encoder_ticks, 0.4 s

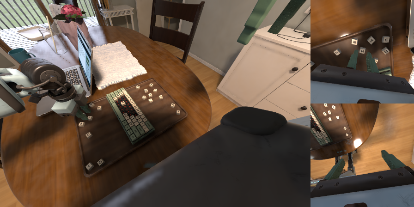R joints 46 127 18 115 -42 99 -149, 330 -373 345, 0 0 -100, 0 -100 0, 110. L joints 133 25 -106 88 -81 78 -55, 562 113 48, 0 0 -100, 89 -45 0, 25. Torso joints 302. Base. Camera 211 -36 430, 53 -29 -79, -48 -88 0
2577,3497,2258,3356,1566,3177,354,110,3560,2328,845,3053,1126,2941,1418,25,302,0,0,2048

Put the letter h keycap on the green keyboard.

2576,3498,2258,3356,1566,3177,354,110,3555,2326,844,3049,1124,2939,1422,25,302,0,0,2048
